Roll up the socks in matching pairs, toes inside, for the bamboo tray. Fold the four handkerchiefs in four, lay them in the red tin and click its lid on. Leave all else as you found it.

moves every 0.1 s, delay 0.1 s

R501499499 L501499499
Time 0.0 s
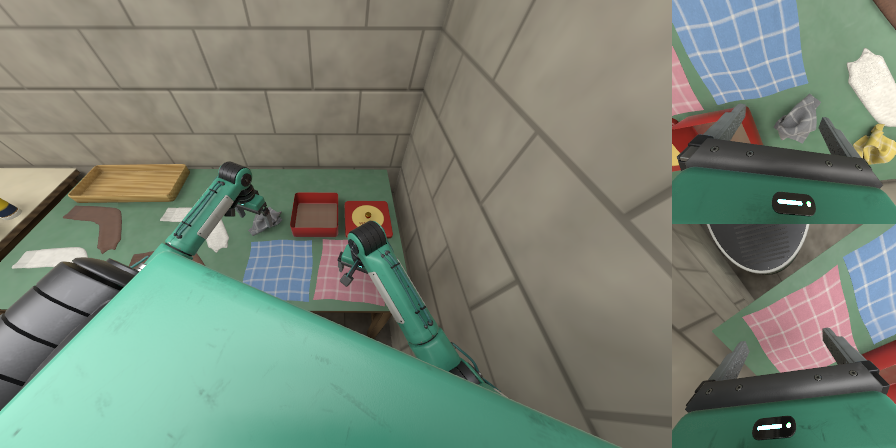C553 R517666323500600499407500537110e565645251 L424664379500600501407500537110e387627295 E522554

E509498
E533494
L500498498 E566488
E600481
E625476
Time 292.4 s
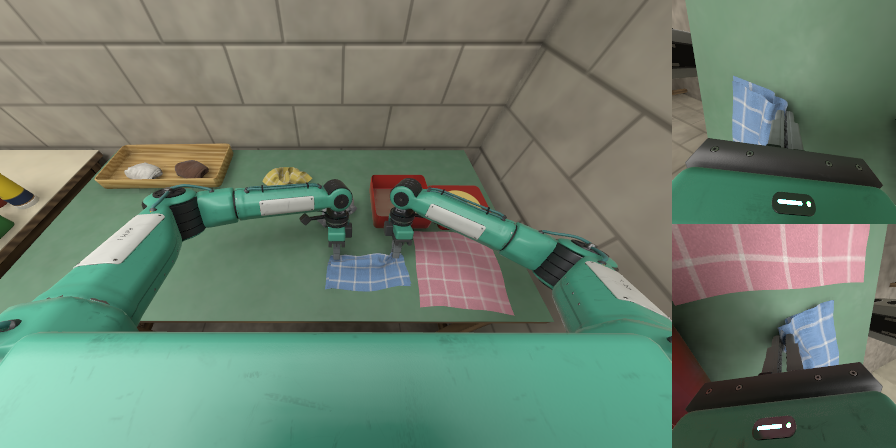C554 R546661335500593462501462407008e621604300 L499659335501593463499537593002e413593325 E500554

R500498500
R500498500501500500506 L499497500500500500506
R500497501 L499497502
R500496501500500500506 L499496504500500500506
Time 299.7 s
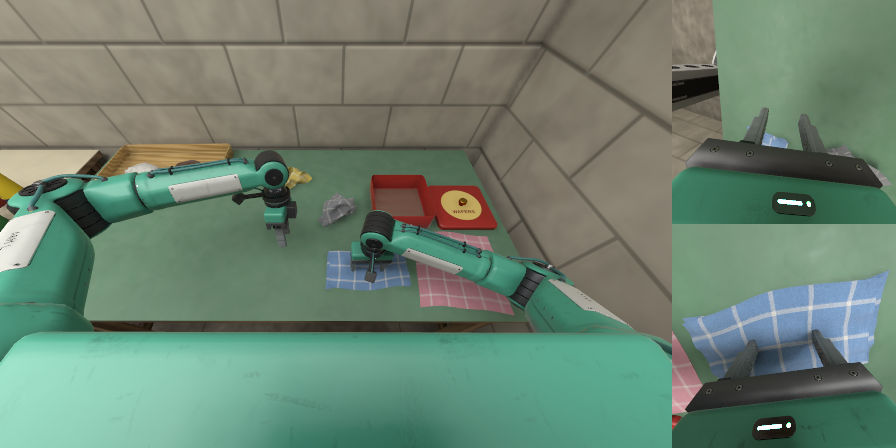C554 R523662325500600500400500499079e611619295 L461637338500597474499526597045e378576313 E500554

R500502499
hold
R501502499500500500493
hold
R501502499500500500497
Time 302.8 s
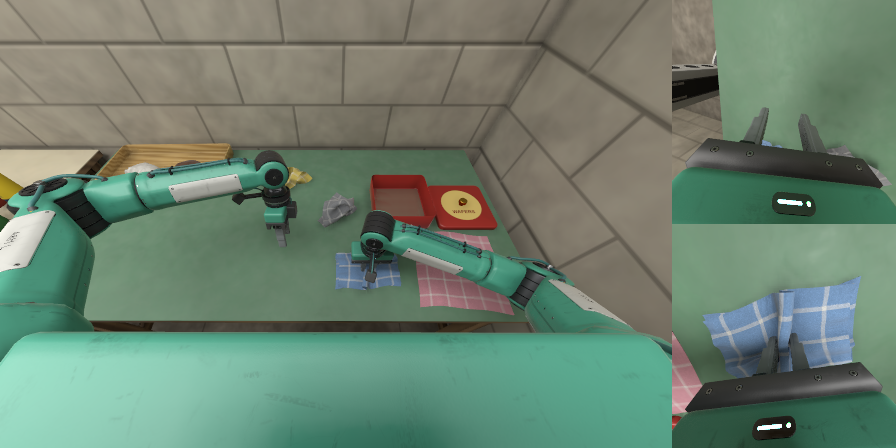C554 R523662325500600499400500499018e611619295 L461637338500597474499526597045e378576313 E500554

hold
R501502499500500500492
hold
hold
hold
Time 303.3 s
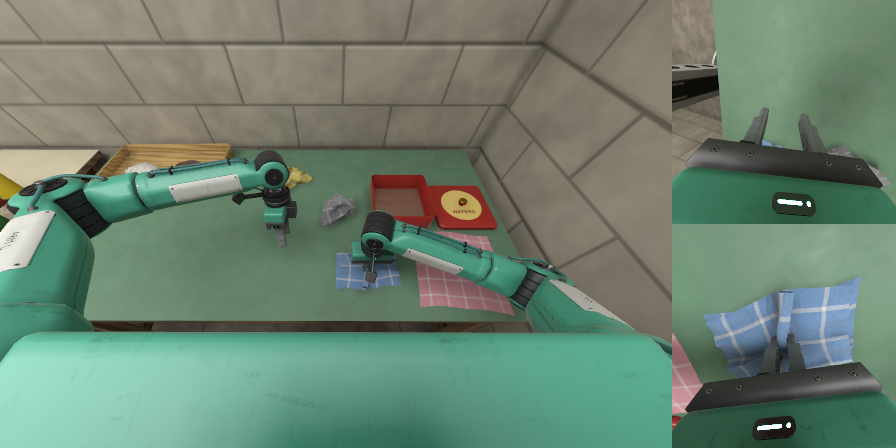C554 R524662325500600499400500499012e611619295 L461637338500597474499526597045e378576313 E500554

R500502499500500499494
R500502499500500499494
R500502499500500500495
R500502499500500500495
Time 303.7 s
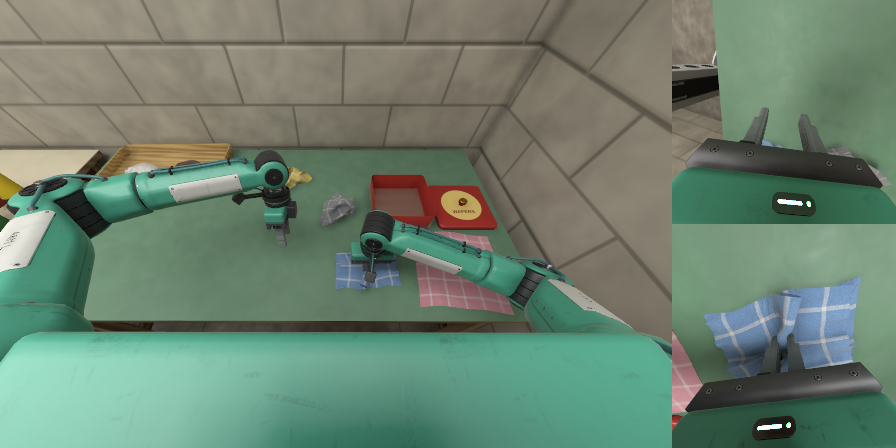C554 R523662325500600499400500499010e611619295 L461637338500597474499526597045e378576313 E500554

R501502499500500500495
hold
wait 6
R500496499
R500493499
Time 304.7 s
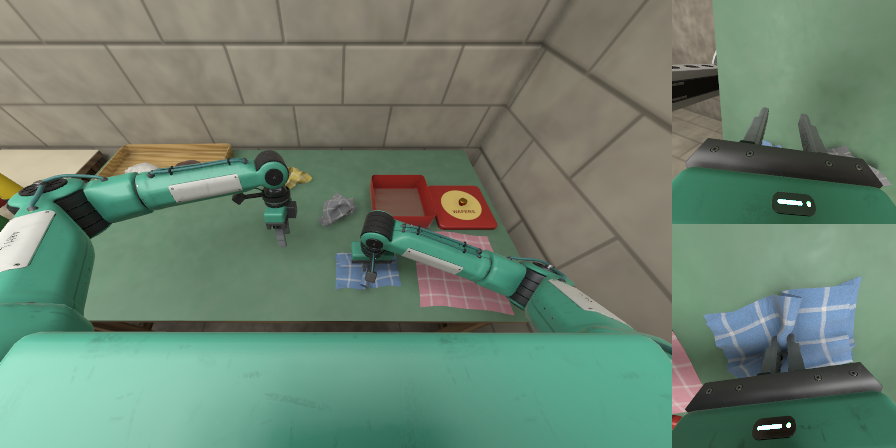C554 R524662325500600499400500499010e611619295 L461637338500597474499526597045e378576313 E500554

R500488499
R500484499
R500480499
R500478499e502487512
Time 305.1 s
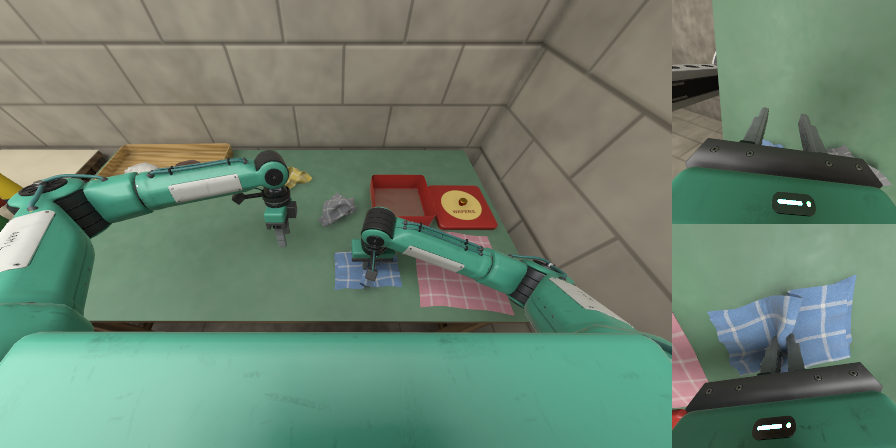C554 R524659325500600499400500499010e611618296 L461637338500597474499526597045e378576313 E500554

R500477499e505479517
R501478500e506476519
R501476500e506475519
R501473501e506473519
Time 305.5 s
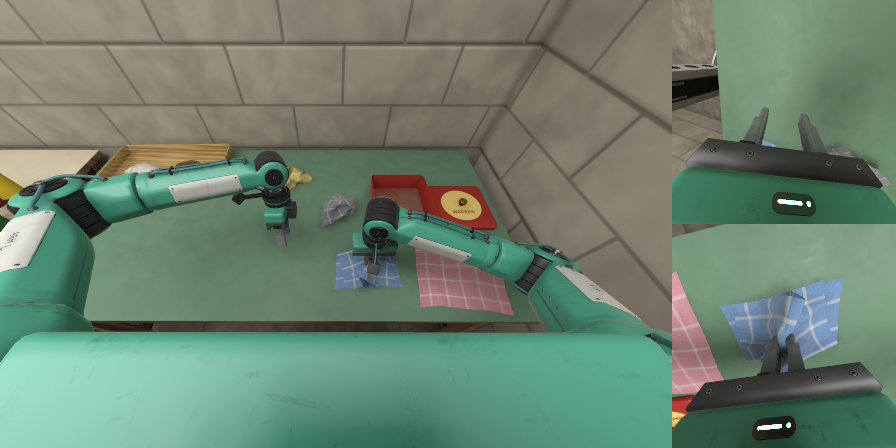C554 R524649325500600500400500499010e612611302 L461637338500597474499526597045e378576313 E500554

R502471503e507466520
R503469505e508462520
R505469506e506469515
R505471507e506472512
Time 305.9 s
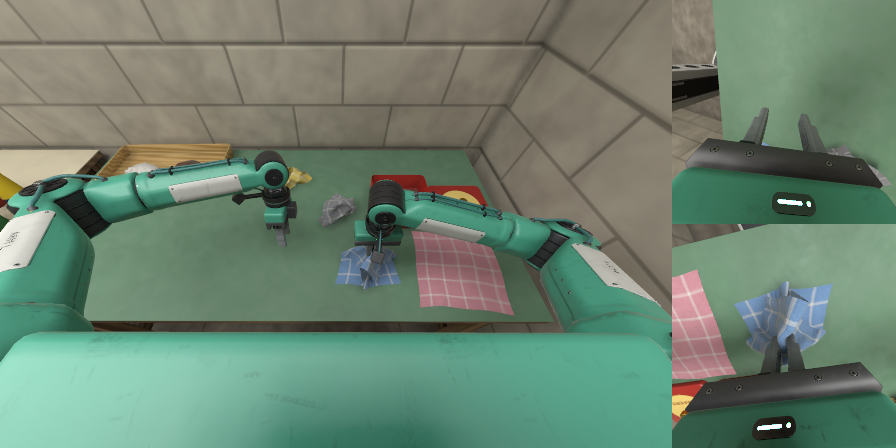C554 R524639326500600500400500499010e615597310 L461637338500597474499526597045e378576313 E500554

R506475509e507472510
R507477510e507476507
R508482511
R510485513
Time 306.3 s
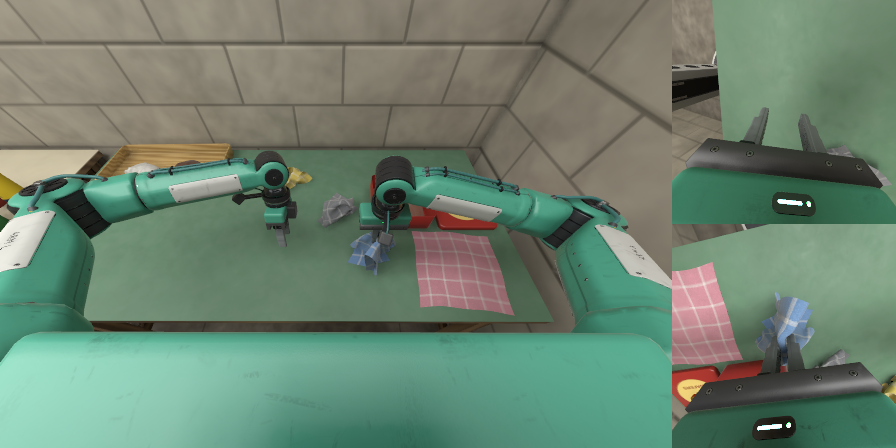C554 R527626330500600499400500499010e617586314 L461637338500597474499526597045e378576313 E500554

R513487516
R515488519
R517489522
R518490523
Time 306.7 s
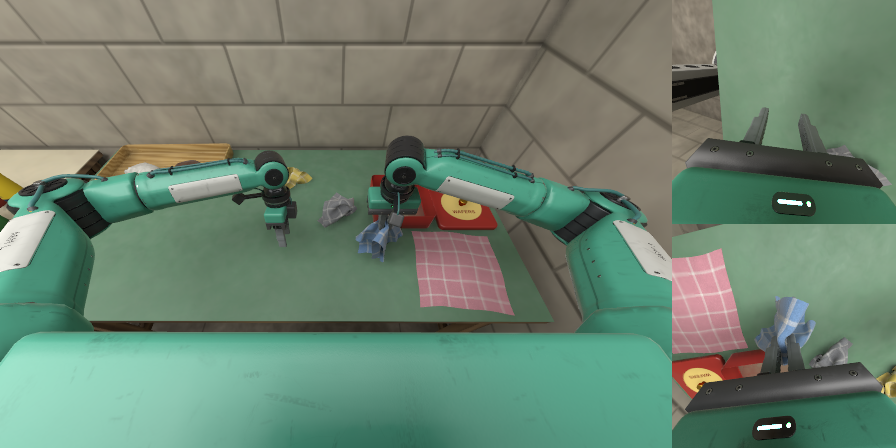C554 R532621337500600499400500499010e620581314 L461637338500597474499526597045e378576313 E500554

R520490524501500500500 L500499499
R520491525
R520492526
R520494526
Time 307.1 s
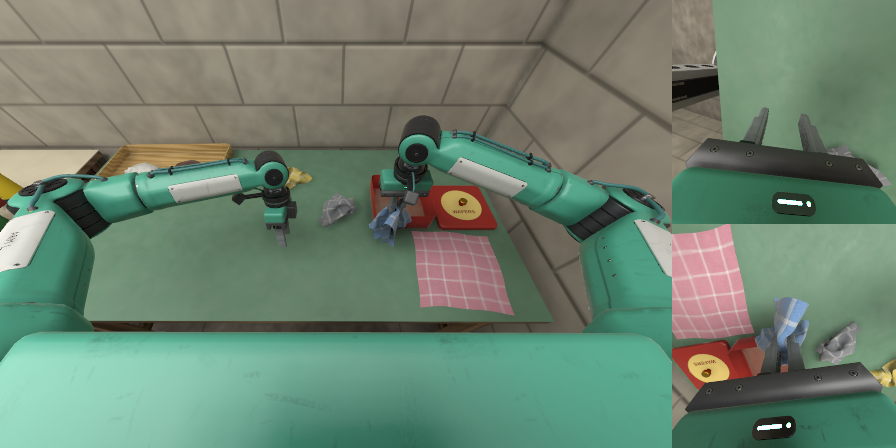C554 R540617348500600500400500499010e624578312 L461637338500597474499526597045e378576313 E500554

R519495524
R518497523
R517498522
R518499523 L500499499
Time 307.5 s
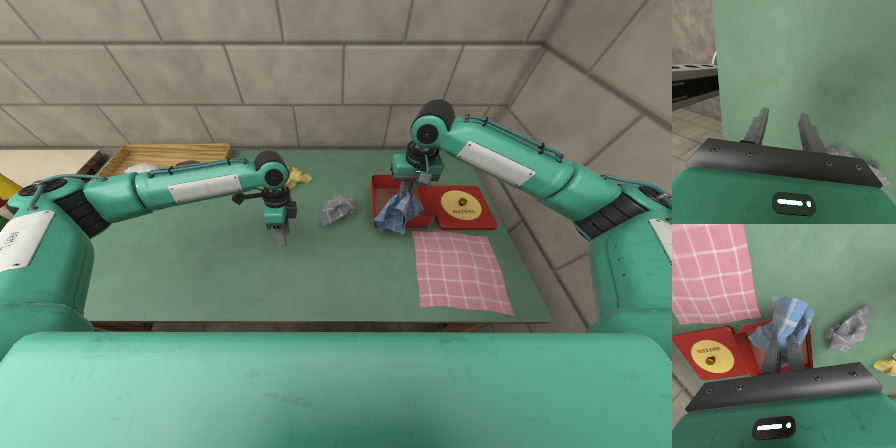C554 R548615359500600500400500499010e626576311 L461637338500597474499526597045e377576313 E500554

R518499524
R518499525
R517500524e498493504
R517500523e498493504
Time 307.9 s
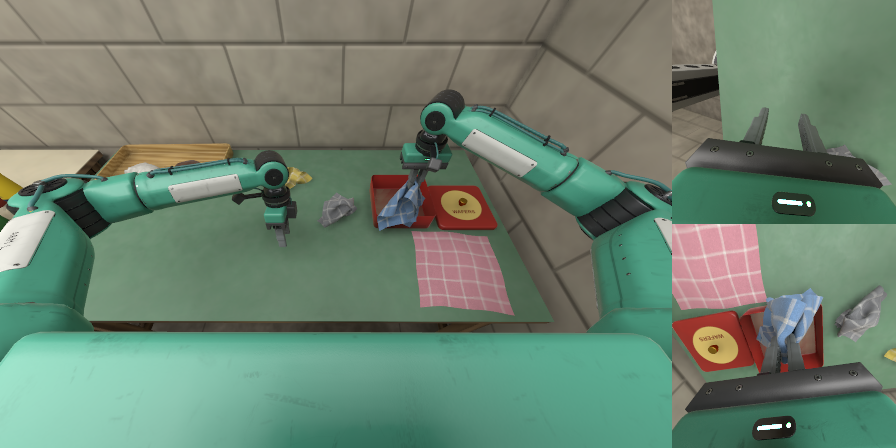C554 R555615370500600500400500499010e627574311 L461637338500597474499526597045e377576313 E500554

R517500522
R516500521
R515500519
R513500517
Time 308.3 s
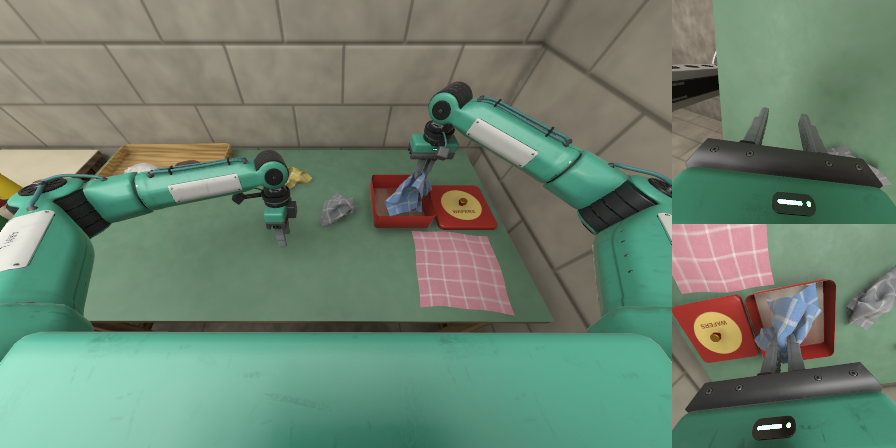C554 R563616380500600500400500499010e626572312 L461637338500597474499526597045e377576313 E500554

R509500513
R506500509
R503499504
hold
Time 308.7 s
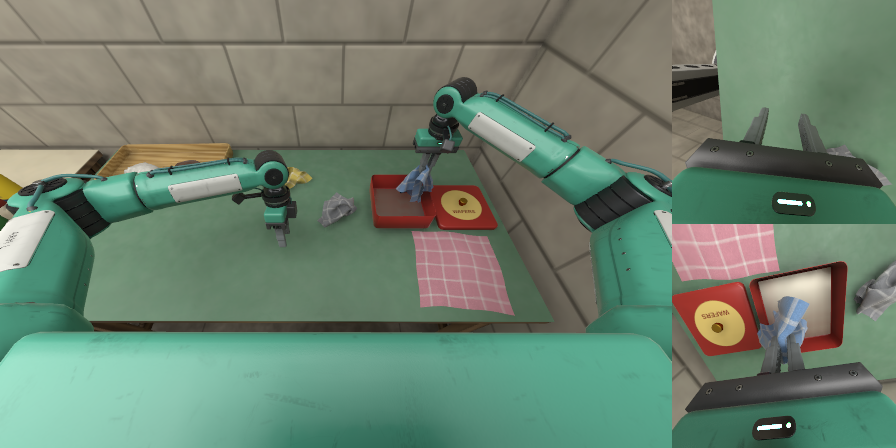C554 R567616386500600500400500499010e625572313 L461637338500597474499526597045e377576313 E500554

hold
hold
hold
hold
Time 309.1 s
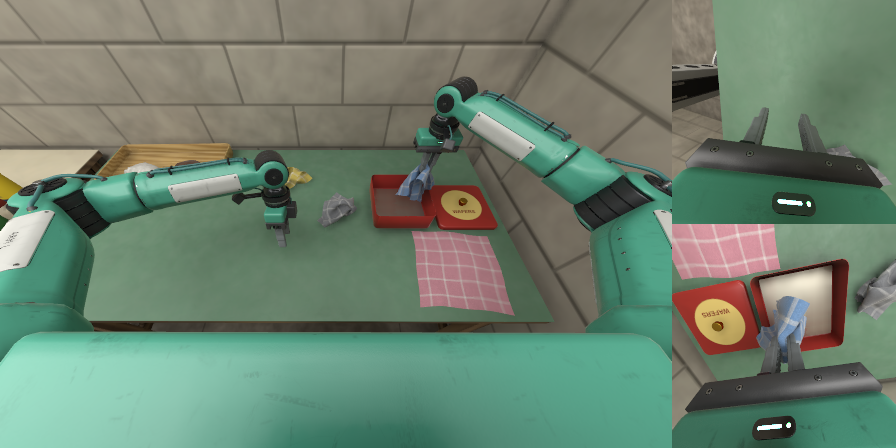C554 R567616387500600500400500499010e625572313 L461637338500597474499526597045e377576313 E500554

hold
hold
hold
hold
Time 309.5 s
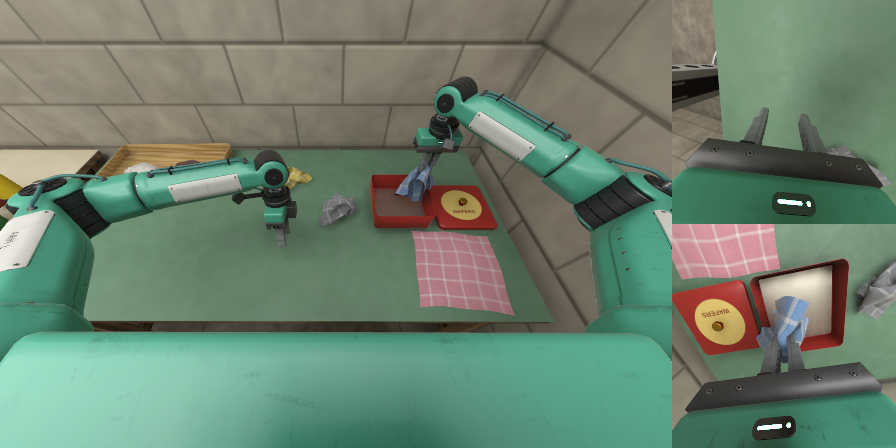C554 R567616387500600500400500499010e625572313 L461637338500597474499526597045e377576313 E500554

hold
hold
hold
hold
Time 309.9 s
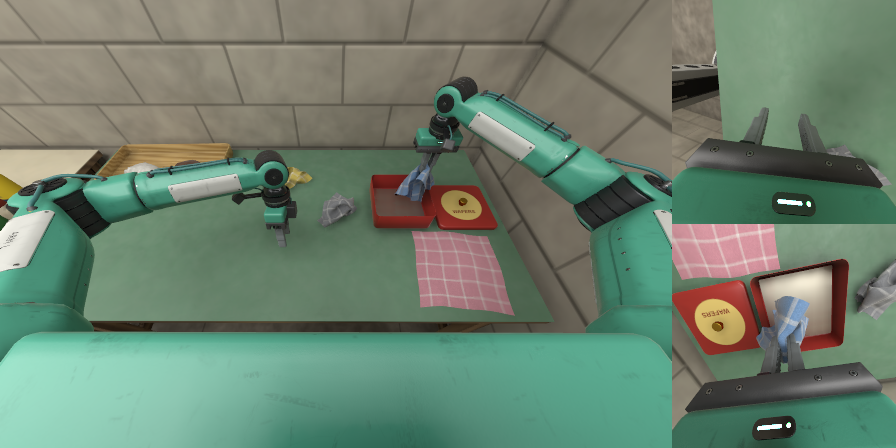C554 R567616387500600500400500499010e625572313 L461637338500597474499526597045e377576313 E500554

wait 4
L500499499
R498497497500497500500 L501497500502500497500
R496496495500494500500 L503495500503499495500
R495494493500492500500 L503493500504499493500
R494493492500491500500 L504492501505499491503
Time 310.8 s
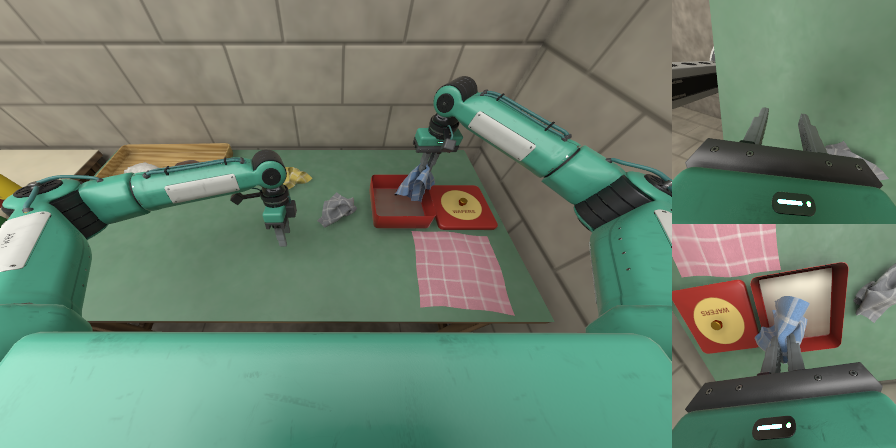C554 R566616386500600500400500495010e625571313 L462636338504597476499524597045e376576312 E500554

R493492491500489500500 L505490502507499489500
R492491490500488500500 L506489502507498488500
R491491489500487500500 L506488502507498487500
R491492489500486500500 L506488502507498487500
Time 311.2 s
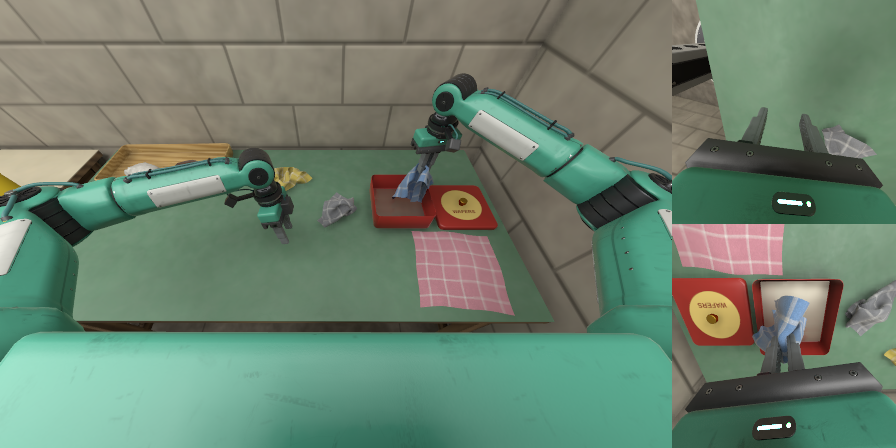C554 R564613382500600500402500479010e625571313 L464632339519597485501515599048e371576307 E500554

R490493488500486500500 L507488502507499488500
R490493488500486500500 L507487502507499489503
R490495488500486500500 L507488502506498490500
R490497488500486500500 L507489501505499491500
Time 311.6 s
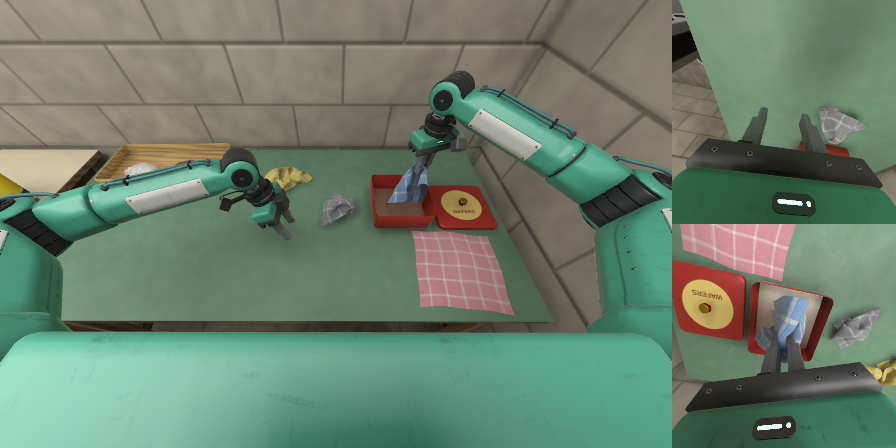C554 R560610378500600500408500460010e626570313 L467627340535593496500505600050e365577301 E500554

R489498487500487500500 L507489501503499493500
R489499487500487500500 L508489500501500494500
R488500486500486500500e498498502 L509489499500500494500
R486500485500486500500 L510489499500500493500
